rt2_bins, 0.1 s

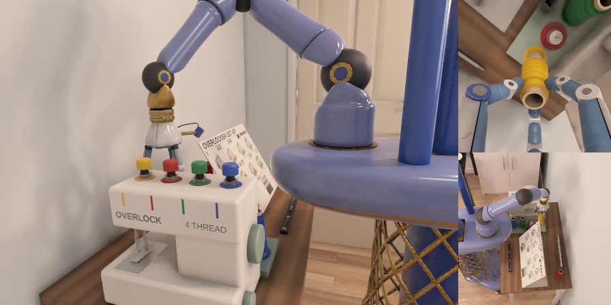R 475 154 190, 0 -1 -100, -16 99 -1, 32, tips 0 -24 146, 21 12 146, -21 12 146. Base. Camera 94 744 414, 33 -92 -23, -94 -33 -4

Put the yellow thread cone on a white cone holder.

0 128 129 124 128 128 128 225 128 128 128 128 128 128 128 128 128 128 128 128
